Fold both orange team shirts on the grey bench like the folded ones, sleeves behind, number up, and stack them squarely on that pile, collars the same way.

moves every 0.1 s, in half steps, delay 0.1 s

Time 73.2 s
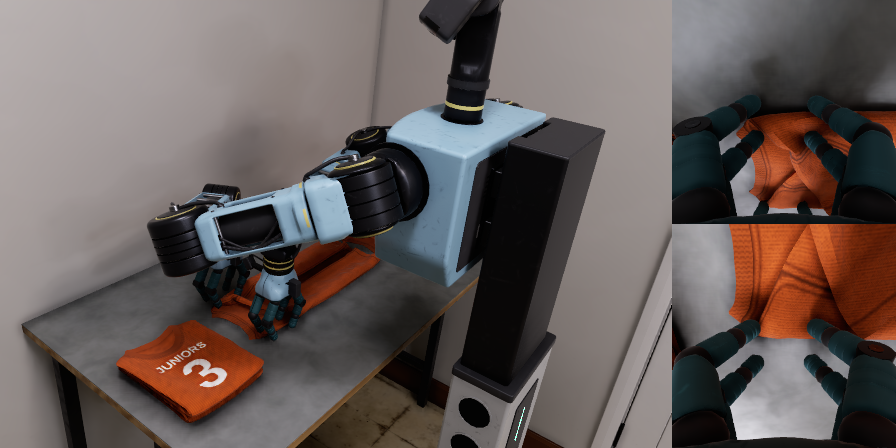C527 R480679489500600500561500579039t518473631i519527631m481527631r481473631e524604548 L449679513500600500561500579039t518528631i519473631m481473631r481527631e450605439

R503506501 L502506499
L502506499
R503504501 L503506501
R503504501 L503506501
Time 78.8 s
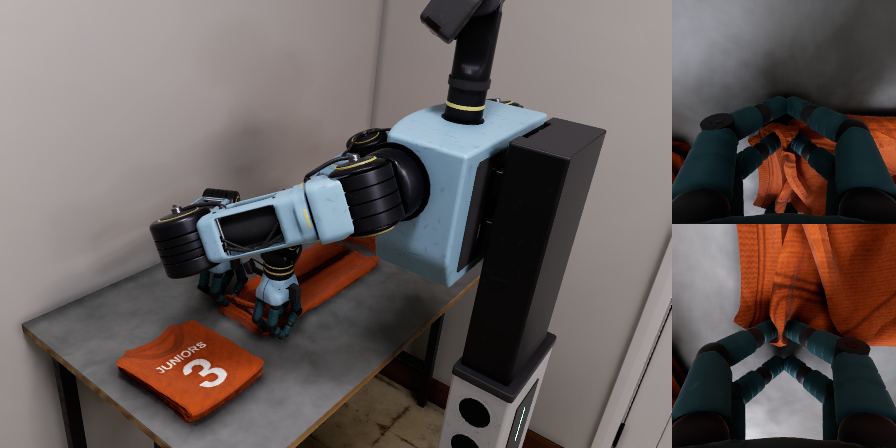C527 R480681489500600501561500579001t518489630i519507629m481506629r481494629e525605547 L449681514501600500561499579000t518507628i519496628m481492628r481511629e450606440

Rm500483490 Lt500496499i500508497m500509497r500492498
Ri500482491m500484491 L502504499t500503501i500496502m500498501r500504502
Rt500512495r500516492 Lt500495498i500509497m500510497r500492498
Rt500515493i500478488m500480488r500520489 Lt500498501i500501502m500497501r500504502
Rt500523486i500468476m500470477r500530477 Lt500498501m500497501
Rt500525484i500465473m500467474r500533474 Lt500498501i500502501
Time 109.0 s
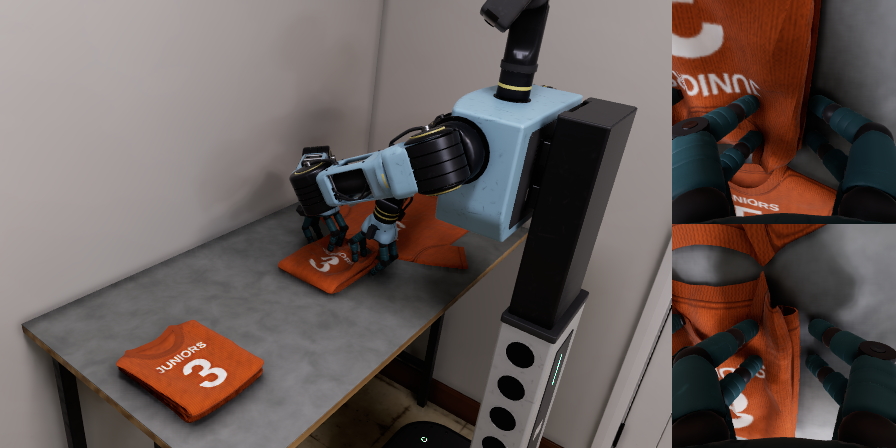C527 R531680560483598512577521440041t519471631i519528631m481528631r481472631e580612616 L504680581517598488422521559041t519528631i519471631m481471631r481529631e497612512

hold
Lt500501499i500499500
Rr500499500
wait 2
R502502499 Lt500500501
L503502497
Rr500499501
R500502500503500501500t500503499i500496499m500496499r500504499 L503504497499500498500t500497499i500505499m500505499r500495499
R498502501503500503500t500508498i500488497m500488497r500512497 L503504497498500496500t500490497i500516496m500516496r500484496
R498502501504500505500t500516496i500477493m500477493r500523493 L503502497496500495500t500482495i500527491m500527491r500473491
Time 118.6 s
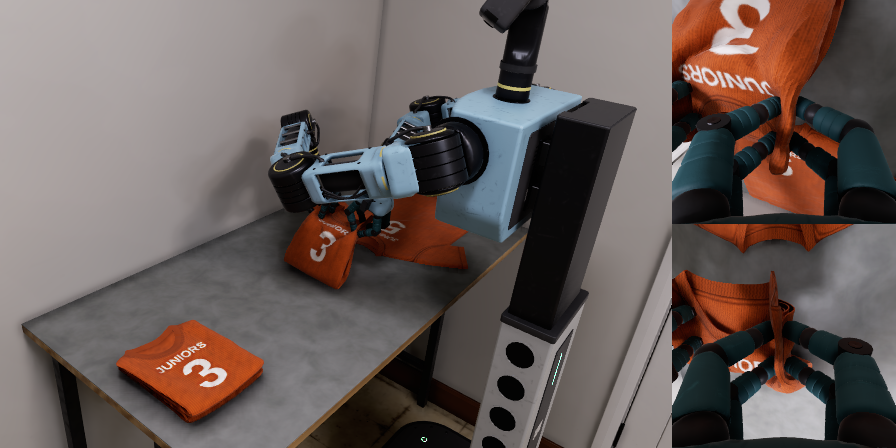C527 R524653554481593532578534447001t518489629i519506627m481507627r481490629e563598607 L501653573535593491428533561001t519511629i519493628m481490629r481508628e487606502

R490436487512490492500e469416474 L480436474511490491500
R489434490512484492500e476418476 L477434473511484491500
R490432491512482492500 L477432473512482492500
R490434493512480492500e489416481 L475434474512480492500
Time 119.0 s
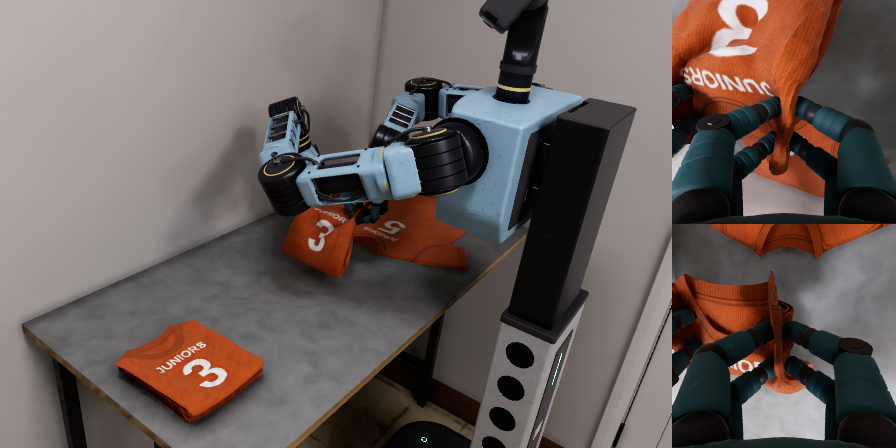C527 R522643552484591538581534453001t518489629i519506627m481507627r481490629e558585602 L497643570540592499427532561001t519511629i519493628m481490629r481508628e483604495

R491438495512480492500e493414479 L478438475510480493500
R493446499510480493500e497420479 L481446478510480493500
R494456501510478493500e502436484 L486456482510480493500
R495466504507476497500e508442492 L490466487506478495500
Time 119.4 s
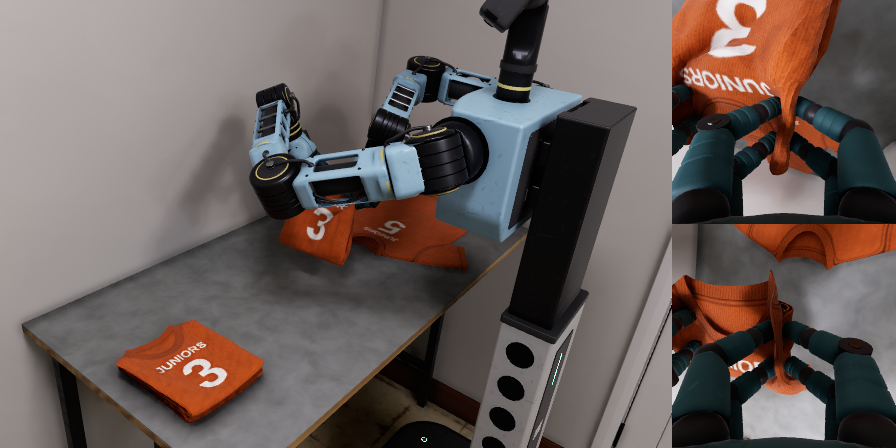C527 R520633551484589542587533464001t519489629i519506627m481507627r481490629e556573599 L493633566543590510422531554001t519511629i519493628m481490629r481508628e481602487

R498474510505474498500e514450507 L494474492505474498500
R499478513502472499500e519460518 L497478493502472499500
R502482519502470499500e522470525 L499482494502470499500
R503484521503470501500 L499484494502470499500
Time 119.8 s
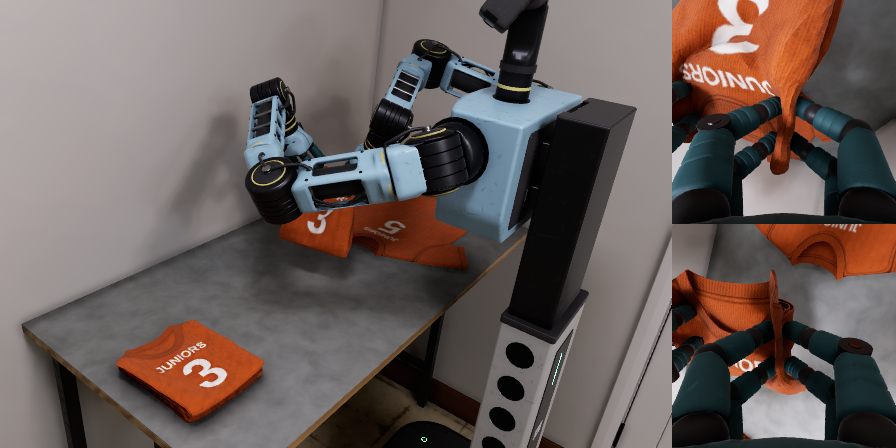C527 R519628553479588542592532478001t519489629i519506627m481507627r481490629e558564599 L491628564543589519416531544001t519511629i519493628m481491629r481508629e480602482

R504486524503470501500 L499486494502470499500r500465474
R503486527503470501500 L500486496502470499500
R504486529500470500500 L500486496500470500500
R506486532502470499500 L500486496500470500500
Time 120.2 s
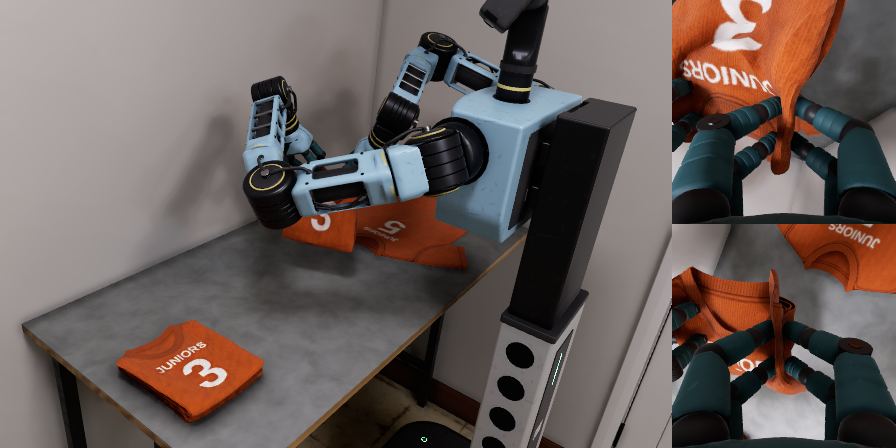C527 R519626556472588539594533494001t519489629i519506627m481507627r481490629e562561603 L491626563539588526410531530001t519511629i519494628m481491629r481509629e479602477

R507488534502470499500 L500488496500470500500
R507490534502470499500 L502490495502470499500
R505492535502470499500 L503490497502470499500
R505492535502470499500 L503492497502470499500
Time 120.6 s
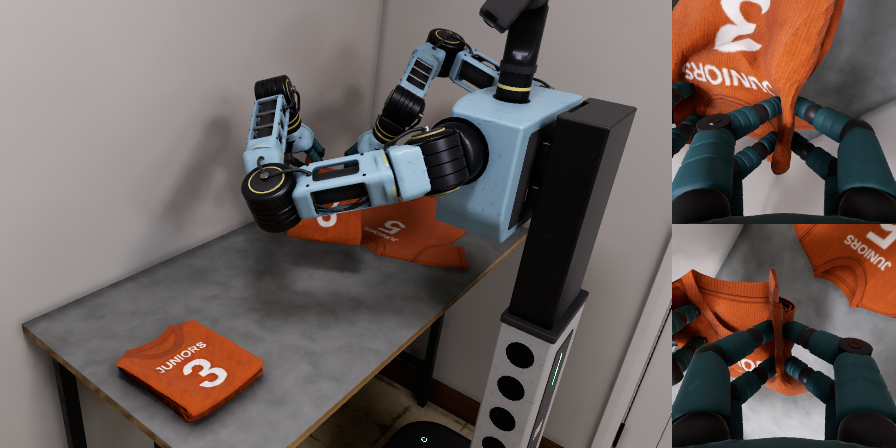C527 R519624561467588535594532509001t519489629i519506627m481507627r481490629e567560610 L490624563534588533406531515001t518511629i519494628m481491629r481509629e479601473

R505492535502468499500e546510549 L501492497502470499500
R505492535501468502500e547516547 L503492497502468499500
R504494533501470502500 L504492498500470500500
R501494532503470501500 L504494498500470500500
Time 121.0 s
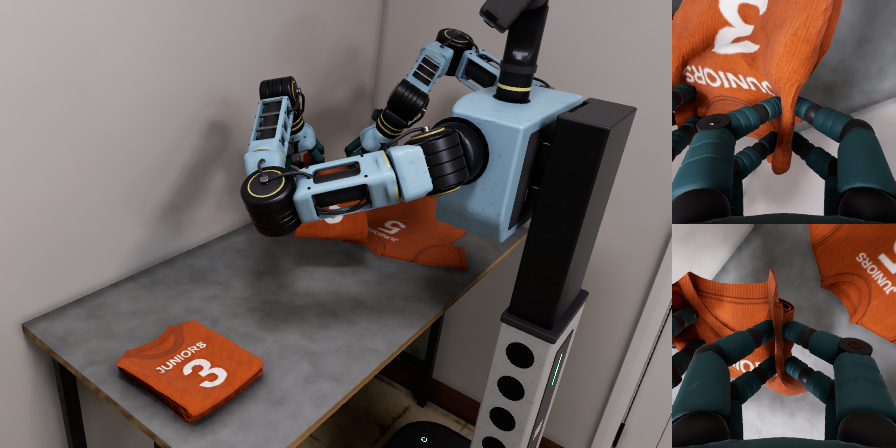C527 R519623567461588529591532526001t519489629i519506627m481507627r481490629e574561618 L490623562529587539405531499001t518511629i519494628m481491629r481509629e479601469

R500494530502470499500 L504494498500470500500
R500494530502470499500 L504496498500470500500
R500496529500470500500 L505496498500470500500
R500496529500470500500 L508496499500470500500
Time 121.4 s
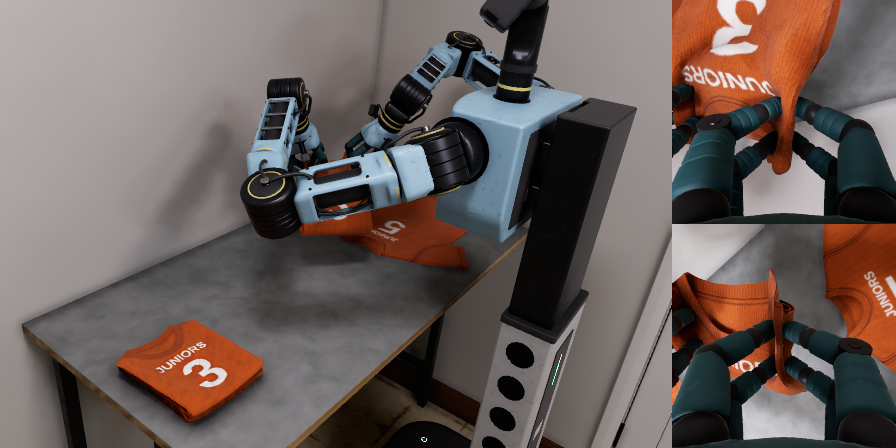C527 R519622572457587523586532541001t519489629i519506627m481507627r481490629e581562623 L490622562522587543406531484001t518511629i519494628m481491629r481509629e479601467

R499496527500470500500 L511496500500470500500
R499496527501470502500 L511496500500468500500
R499496527501470502500 L513496501500468500500
R497496528500468500500 L513496501500470500500
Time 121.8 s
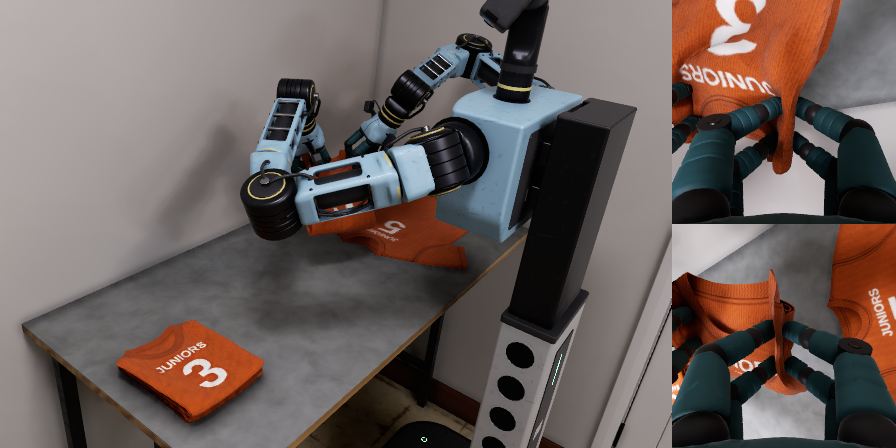C527 R518622576454587515578532554001t519489629i519506627m481507627r481490629e589564628 L491622562514588546410531468001t518511629i519494628m481491629r481509629e479601465

R497496528500468500500 L515496500500470500500
R497496528500470500500 L515494500500470500500
R497496528501470502500 L518496501500470500500
R495496528500470500500 L518496501500470500500
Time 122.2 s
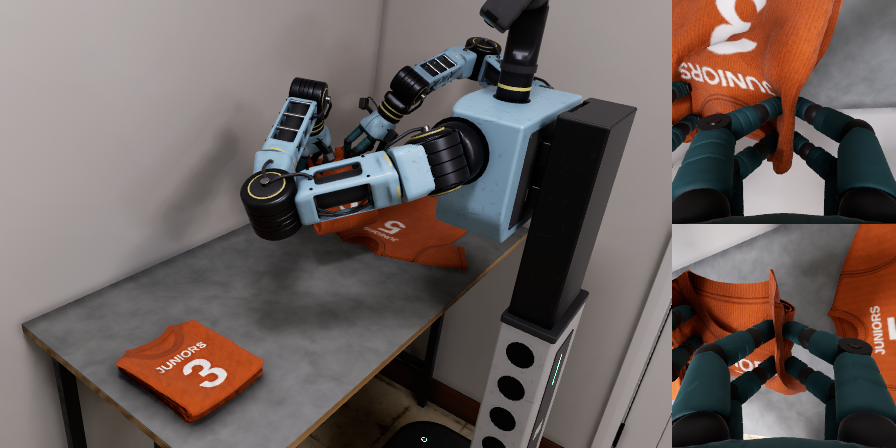C527 R517621580452587507568532567001t519489629i519506627m481507627r481490629e596566631 L493621563506588548417531454001t518511629i519494628m481492629r481509629e479601465

R495498528500470500500 L521496502500470500500
R494498527500472500500 L519498503500472500500
R496498521501474502500 L518498501500474500500
R497498517501480502500 L513498501500480500500
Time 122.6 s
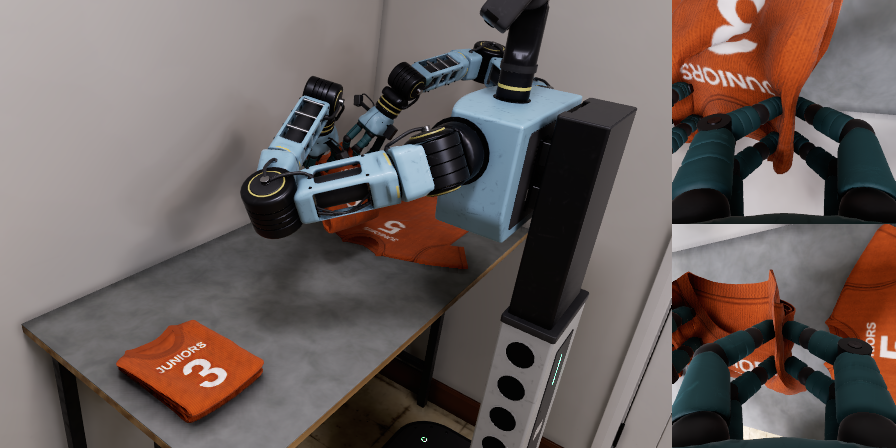C527 R516621585451587499556532577001t519489629i519506627m481507627r481490629e602568633 L495621563498588548426531441001t518511629i519494628m481492629r481509629e479601467

R498498514500484500500 L511498500500484500500
hold
hold
Li500532476
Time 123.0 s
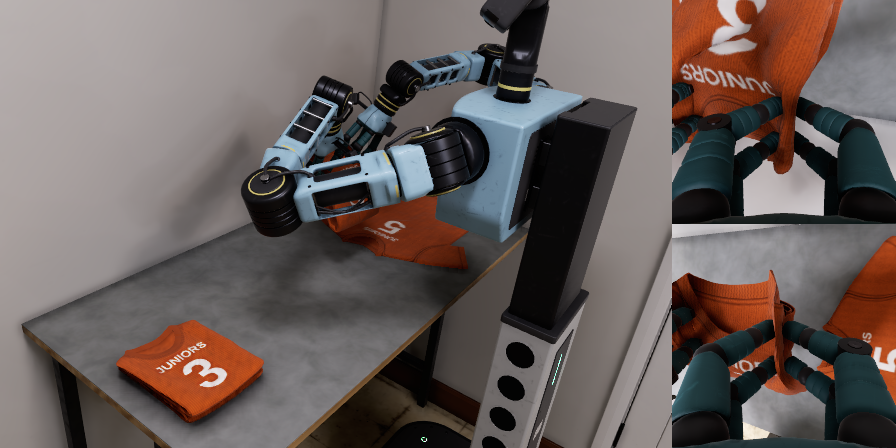C527 R515621587451587495548532582001t519489629i519506627m481507627r481490629e605569634 L497621563493588548432531434001t518511629i519494628m481492629r481509629e479601469

hold
L504498498
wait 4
R504500498 L502500499
hold
hold
hold
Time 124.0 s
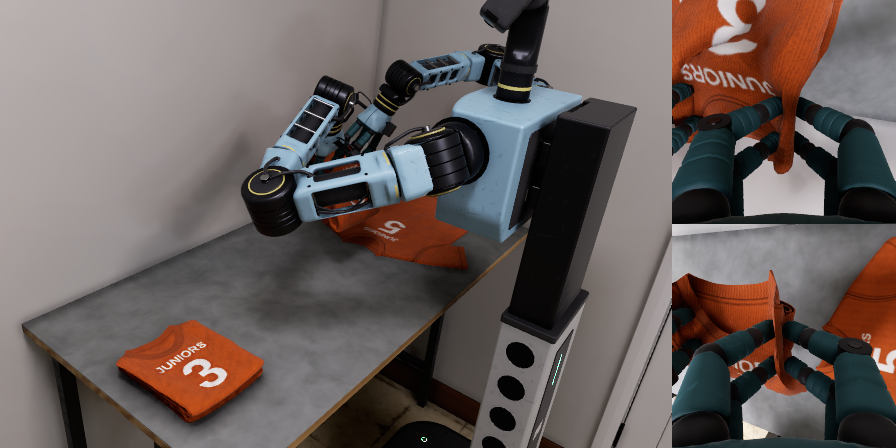C527 R516621587452587494548532582001t519489629i519506627m481507627r481490629e605569634 L497621563493588548432531433001t518511629i519494628m481492629r481509629e479601470

hold
R502498499 B499504500
B498511500
B496518500
L499498492 B495526500
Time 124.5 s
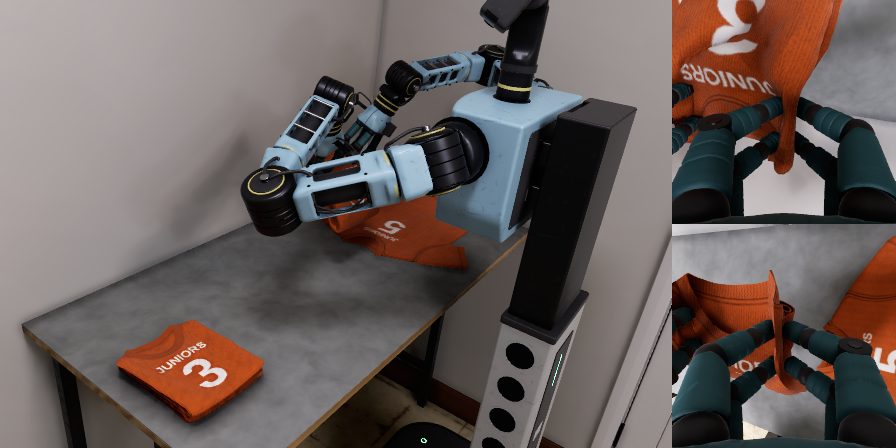C527 R515621586451587494548532582001t519489629i519506627m481507627r481490629e604569632 L497621563493588547432531433001t518511629i519494628m481492629r481509629e478601468

B493533500
B492540500
B491546500
B490551499
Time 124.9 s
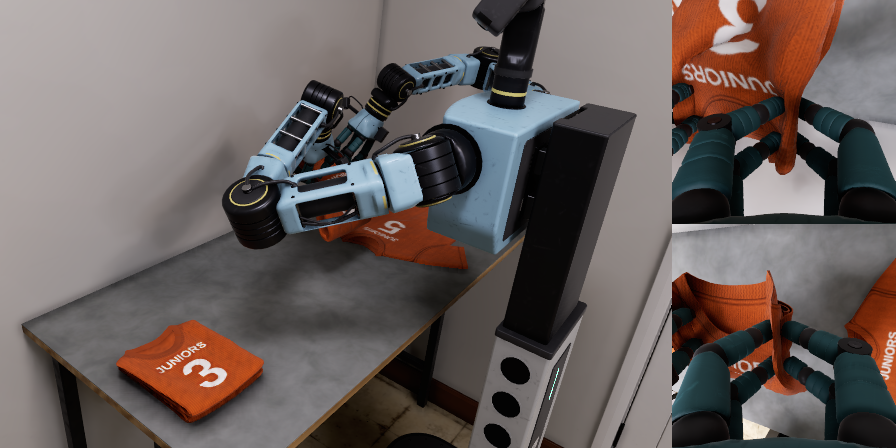C527 R509621573452587494548532582001t519489629i519506627m481507627r481490629e598569620 L491621550493588548432531433001t518511629i519494628m481492629r481509629e472601455

B489556499
B488560500
B487564500
B487566500
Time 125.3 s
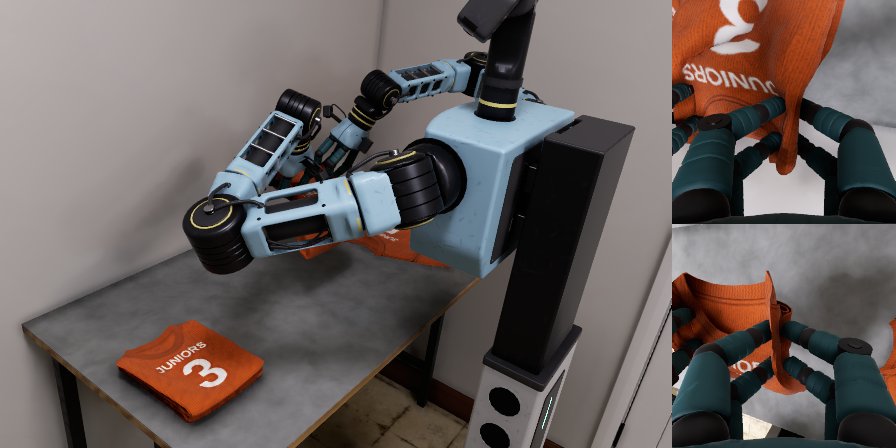C527 R498621552451587494548532582001t519489629i519506627m481507627r481490629e587569598 L480621528493588548432531433001t518511629i519494628m481492629r481509629e461601434

B487568499
B486568500
B486568500
B487568500
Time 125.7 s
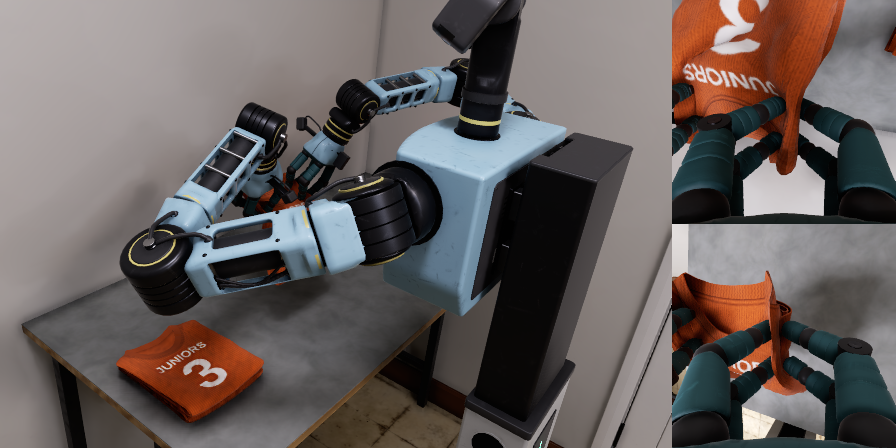C527 R485621525452587494548532582001t519489629i519506627m481507627r481490629e574569572 L466621501493588548432531433001t518511629i519494628m481492629r481509629e448601408

B487566499
B487563499
B488560500
B489556500
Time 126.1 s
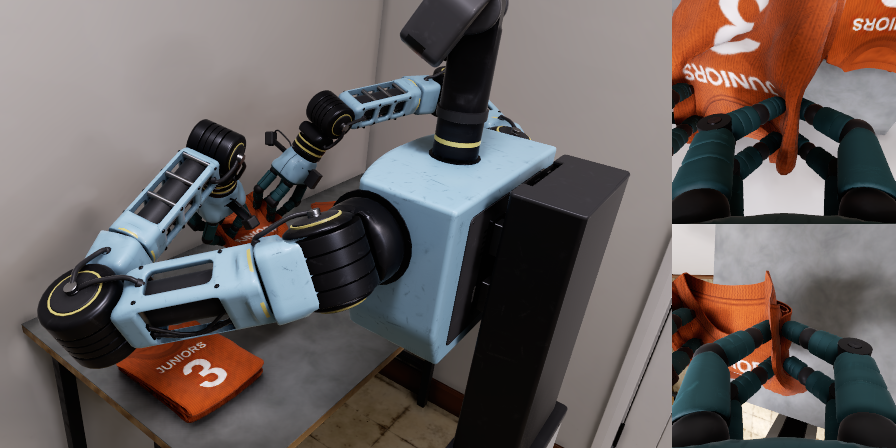C527 R472621499452587495548532582001t519489629i519506627m481507627r481490629e561569546 L453621475493588548432531434001t518511629i519494628m481492629r481509629e435601382

B490551500
B491545500
B492539500
B494532499
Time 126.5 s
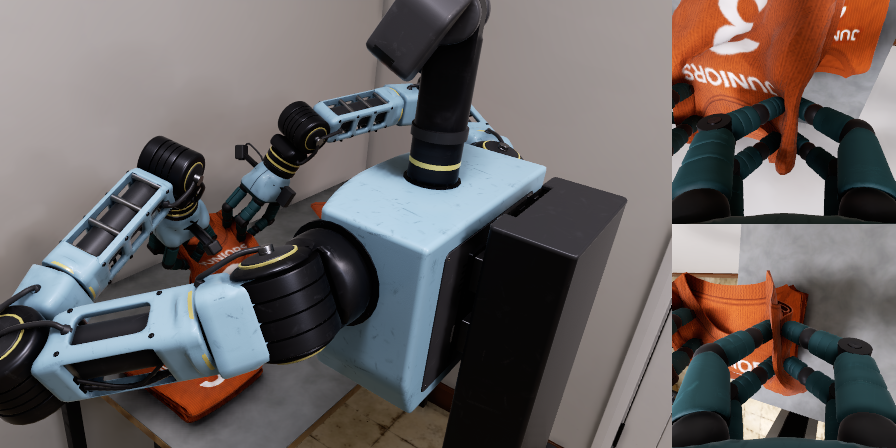C527 R461621478452587495548532582001t519489629i519506627m481507627r481490629e551569525 L443621455493587548432531434001t518511629i519494628m481492629r481509629e425601361

B495525499
B496518500
B498510500
hold
